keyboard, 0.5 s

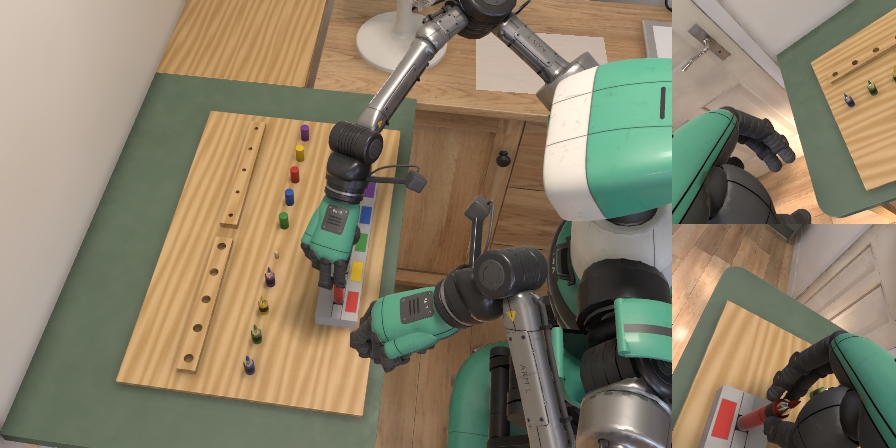R 4 1005 657, -1 100 -1, -36 -1 -93, 12, tips 15 33 124, 24 59 125, 6 60 125, -10 43 56, -22 42 51. L 75 841 443, 1 100 1, 100 -1 -1, 42, tips 15 -18 124, 23 -75 125, 6 -75 125, -10 -40 66, -21 -39 59. Base. Camera 1121, 0 80 60, 100 0 0

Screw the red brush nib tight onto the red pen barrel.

R> r1 w1 q52 z13 thumb 0 -6 0 index 0 6 0 middle 0 6 0 ring 0 -2 6 little 0 -1 6
